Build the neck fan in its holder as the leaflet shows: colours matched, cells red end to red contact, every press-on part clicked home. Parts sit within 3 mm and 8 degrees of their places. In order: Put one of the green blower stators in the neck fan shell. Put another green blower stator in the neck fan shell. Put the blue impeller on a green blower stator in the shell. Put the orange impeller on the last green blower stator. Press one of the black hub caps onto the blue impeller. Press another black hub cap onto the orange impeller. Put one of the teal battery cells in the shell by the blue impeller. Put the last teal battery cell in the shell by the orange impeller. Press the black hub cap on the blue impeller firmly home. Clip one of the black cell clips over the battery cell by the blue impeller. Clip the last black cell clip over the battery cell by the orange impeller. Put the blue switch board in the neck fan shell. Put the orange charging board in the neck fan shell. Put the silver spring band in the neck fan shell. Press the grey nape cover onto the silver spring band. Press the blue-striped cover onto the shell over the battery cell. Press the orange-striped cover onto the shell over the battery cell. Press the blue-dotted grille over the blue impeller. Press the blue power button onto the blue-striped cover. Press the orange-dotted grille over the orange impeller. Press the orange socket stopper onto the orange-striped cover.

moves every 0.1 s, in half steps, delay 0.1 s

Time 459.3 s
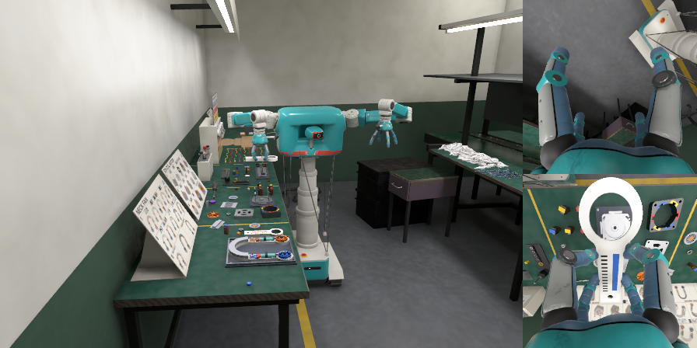C517 R497613702500600500433500426044t500472623i530500623m500530622r472500622e461571765 L672607750501600501400501494126t500573623i573500623m500427623r427500623e716575802

Rm502466482
Rm502466482
Rm502466482
Rm502466482
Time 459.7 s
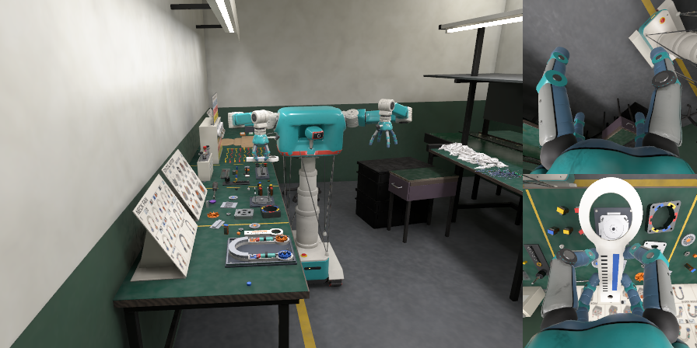C517 R497613701500600499433500426044t500472623i530500623m500530622r472500622e461571765 L672607750501600501400501494126t500573623i573500623m500427623r427500623e716575802

Rm503466482
R498496504m503466482
Rm503466482
Rm503466482
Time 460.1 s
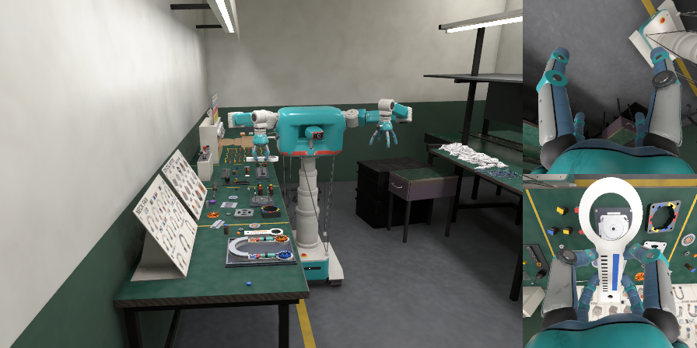C517 R497613702500600499433500426044t500472623i530500623m500530622r472500622e461571765 L672607750501600501400501494126t500573623i573500623m500427623r427500623e716575802

Rm503466482
Rm503466482
Rm503466482
Rm503466482 B501500500
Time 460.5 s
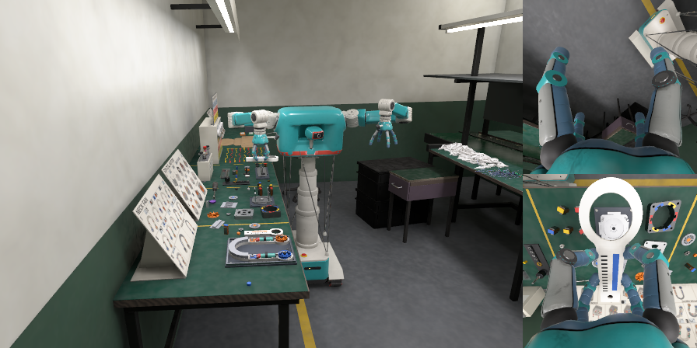C517 R497613702500600499433500426044t500472623i530500623m500530622r472500622e461571765 L672607750501600501400501494126t500573623i573500623m500427623r427500623e716575802

Rm503466482 B506500500
R500498502m503466482 B513500500
Rm503466482 B520500499
Rm503466482 B527500499
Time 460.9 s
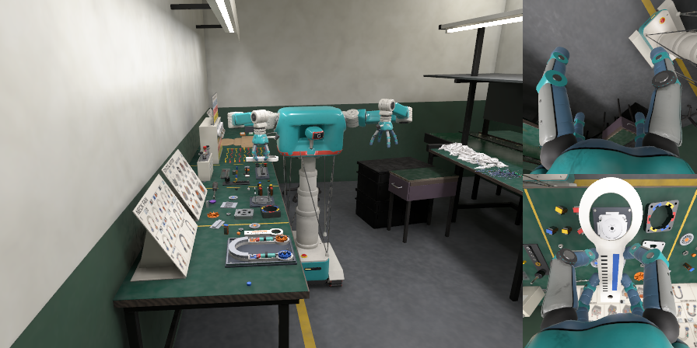C517 R497613697500600499433499426044t500472623i530500623m500530622r472500622e461571760 L672607745501600501400501494126t500573623i573500623m500427623r427500623e717575796

Rm503466482 B534500499
Rm503466482 B541500498
Rm503466482 B547500498
Rm503466482 B552500498
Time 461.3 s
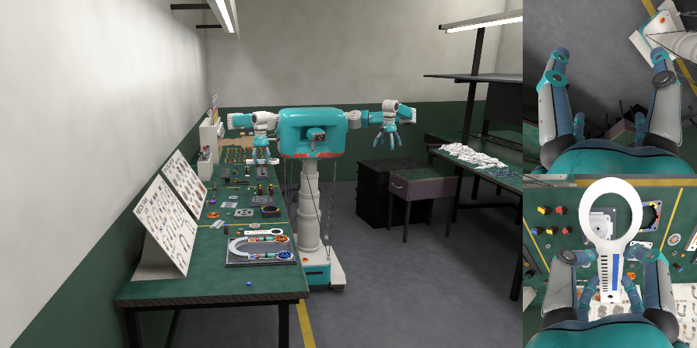C517 R498613680500600499433500426044t500472623i530500623m500530622r472500622e462571743 L673607727501600501400501495126t500573623i573500623m500427623r427500623e718575779

Rm503466482 B557500497
Rm503466482 B561500497
Rm503466482 B565499498
Rm503466482 B568499498
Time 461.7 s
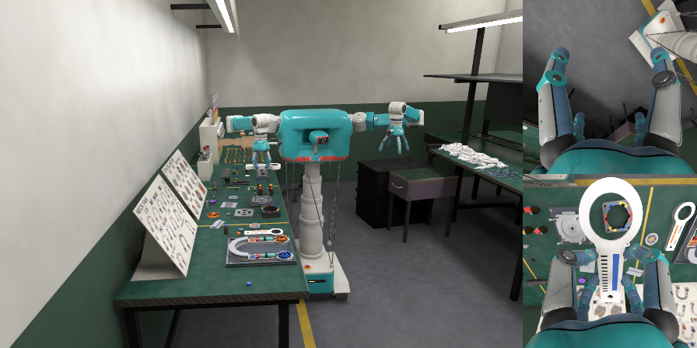C517 R498613658500600499433500426044t500472623i530500623m500530622r472500622e463571718 L673607704501600501400501495126t500573623i573500623m500427623r427500623e719575752

Rm503466482r532500483 B571499500
Rm503466482 B572499501
Rm503466482 B573499501
Rt500524489m503466482 B574499501
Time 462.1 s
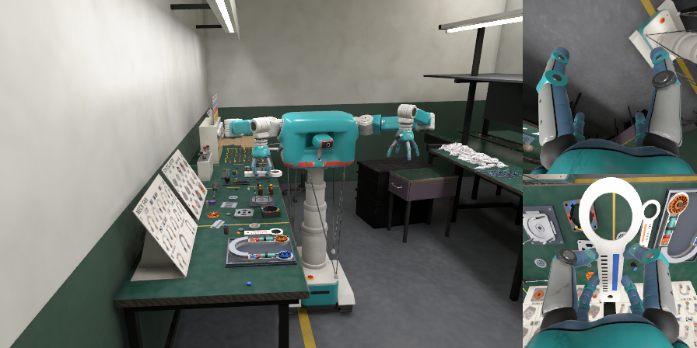C517 R499613628500600499432499427044t500472623i530500623m500530622r472500622e464571688 L674607673501600501400501496126t500573623i573500623m500427623r427500623e720575720

Rm503466482 B572500501
Rm503466482 B571500501
Rm504466482 B569500500
Rm504466482 B567500500
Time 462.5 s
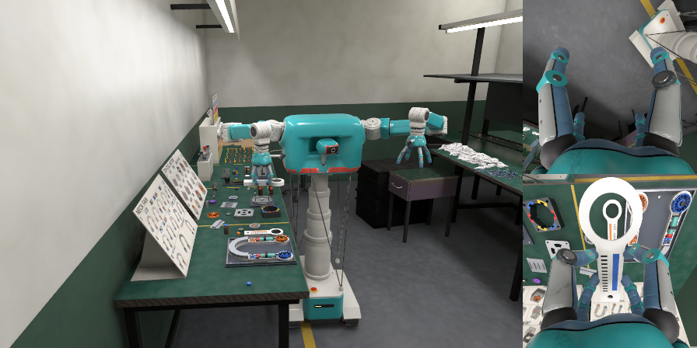C517 R499613597500600499432500427044t500472623i530500623m500530622r472500622e465571657 L675607642501600501400501496126t500573623i573500623m500427623r427500623e721575689

Rm504466482 B563500499
Rm504466482 B559500499
Rm504466482 B554500499
Rm504466482 B549499499
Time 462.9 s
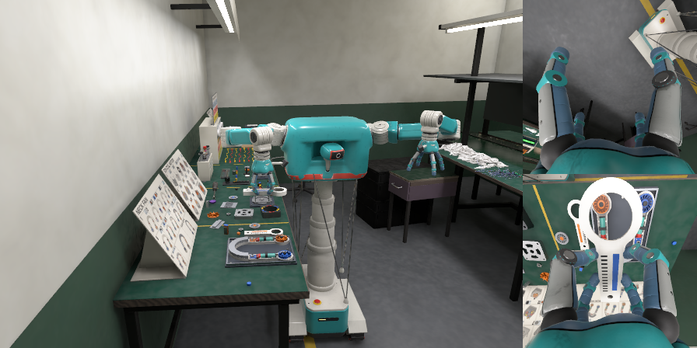C517 R500613567500600499432500427044t500472623i530500623m500530622r472500622e466571632 L676607612501600501400501496126t500573623i573500623m500427623r427500623e722575663

Rm504466482 B543499498
Rm504466482 B537499500
Rm504466482 B530499502
Rm504466482 B523499502
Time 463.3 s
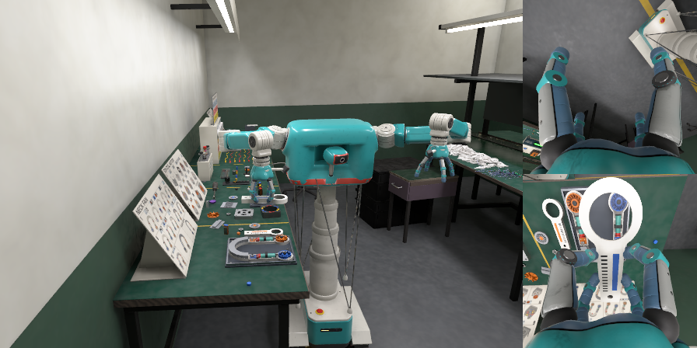C517 R500613552500600499431500427044t500472623i530500623m500530622r472500622e466571617 L676607595501600501400501497126t500573623i573500623m500427623r427500623e722575646

Rm504466482 B517499503
Rm504466482 B510499502
Rm504466482
Rm504466482
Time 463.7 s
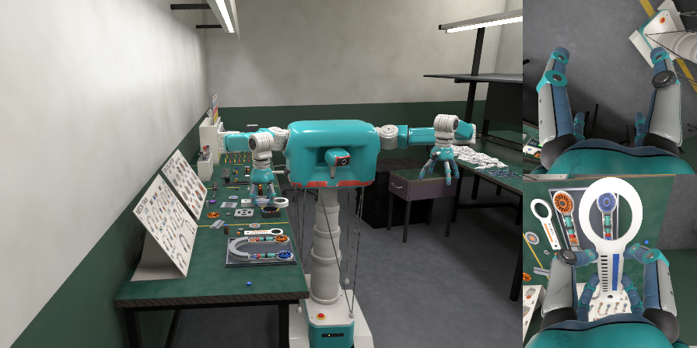C517 R500614546500600499431500427044t500472623i530500623m500530622r472500622e466571611 L676607590501600501400501497126t500573623i573500623m500427623r427500623e722575642

Rm504466482r532500484
Rm504466482
Rm504466482
Rm504466482
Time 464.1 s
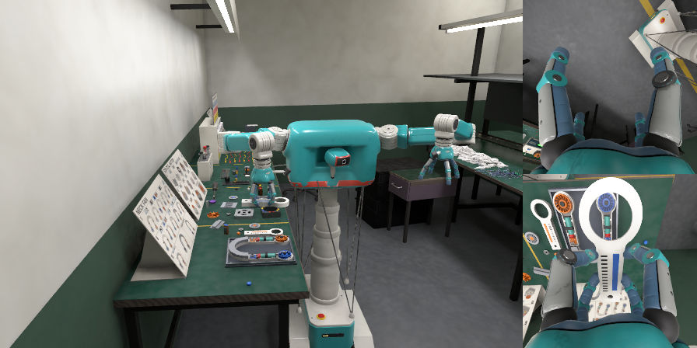C517 R501613547500600499432500427044t500472623i530500623m500530622r472500622e466571611 L676607591501600501400501497126t500573623i573500623m500427623r427500623e722575642

Rm504466482
Rm504466482
Rm504466482
Rm504466482
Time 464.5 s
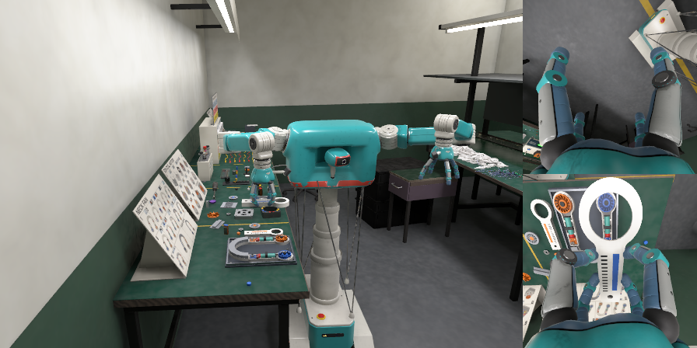C517 R501613547500600499432500427044t500472623i530500623m500530622r472500622e466571611 L676607591501600501400501497126t500573623i573500623m500427623r427500623e722575642

R502502502m504466482
R502514504m504466482
R505532507m504466482
R507548507500498500500m504466482
